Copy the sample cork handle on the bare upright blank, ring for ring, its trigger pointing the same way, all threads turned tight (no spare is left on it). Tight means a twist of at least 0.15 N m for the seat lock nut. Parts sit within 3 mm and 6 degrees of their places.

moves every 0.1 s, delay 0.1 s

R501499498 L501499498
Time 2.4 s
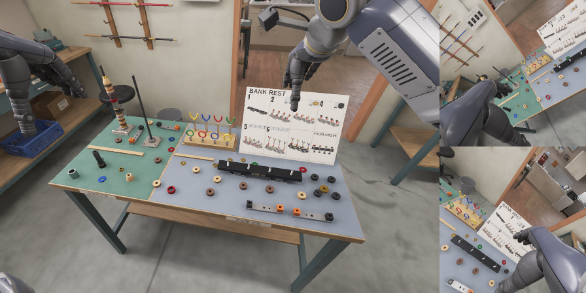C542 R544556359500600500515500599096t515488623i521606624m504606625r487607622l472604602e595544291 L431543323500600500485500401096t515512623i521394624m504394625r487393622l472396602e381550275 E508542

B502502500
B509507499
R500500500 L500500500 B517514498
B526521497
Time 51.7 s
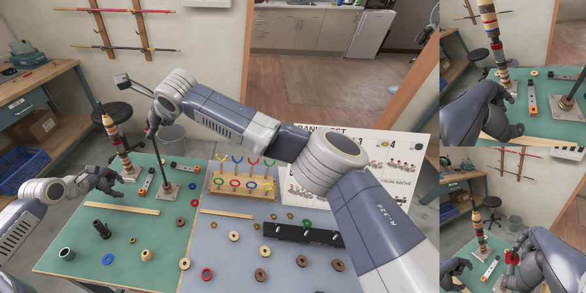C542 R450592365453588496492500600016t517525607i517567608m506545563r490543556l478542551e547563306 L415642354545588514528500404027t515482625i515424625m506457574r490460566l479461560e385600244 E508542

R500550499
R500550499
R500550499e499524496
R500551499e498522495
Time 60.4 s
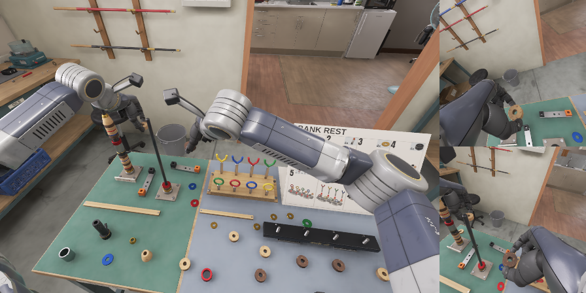C542 R482585354453588507515500599016t515524624i515567625m507544566r490541560l479540554e573566303 L438590379524597503512501401015t515474624i515433625m507455563r490457556l478458551e387563287 E508542

R501462513e491480503 L505459469499507500500
R495475509e488485503 L507461472500505500500e497491495
R496488504 L511470479500503499500e499485497
L513482487e501485500
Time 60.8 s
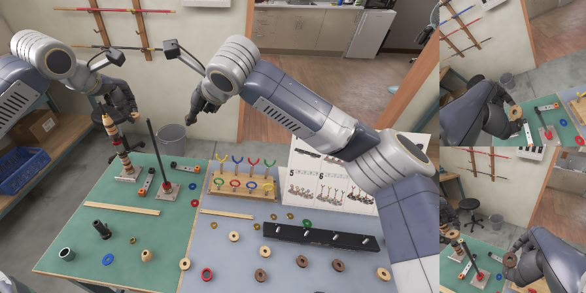C542 R482571360454588506514500599016t515524624i515567625m507544566r490541560l479540554e569560304 L441574367524597502503501400015t515474624i515433625m507455563r490457556l478458551e385558284 E508542

L510491494e503493504
L505496498
hold
hold
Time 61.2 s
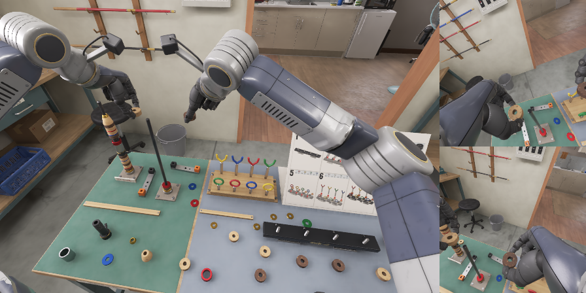C542 R482571360453588507515500599016t515524624i515567625m507544566r490541560l479540554e569559304 L444570364524597501503500400015t515474624i515433625m507455563r490457556l478458551e385555284 E508542

R500499498
hold
L502499498
L502498498
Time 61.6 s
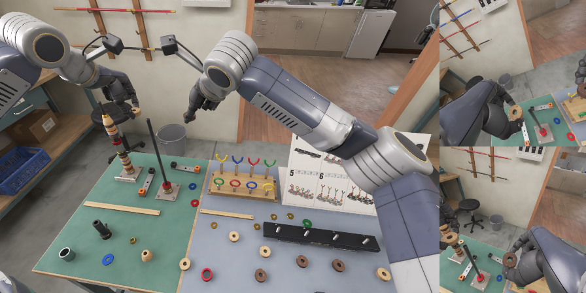C542 R482571360454588507515500599016t515524624i515567625m507544566r490541560l479540554e569559304 L444570364525597501503500400015t515474624i515433625m507455563r490457556l478458551e385555284 E508542

hold
hold
hold
L507500499
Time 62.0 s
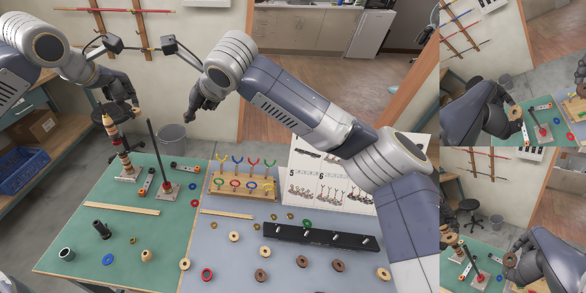C542 R482571360454588507515500599016t515524624i515567625m507544566r490541560l479540554e569559304 L444570364525597501503500400015t515474624i515433625m507455563r490457556l478458551e385555284 E508542

L513501499t500489497
L516502499
Rt499504499m500500501 L516502499
L512502498
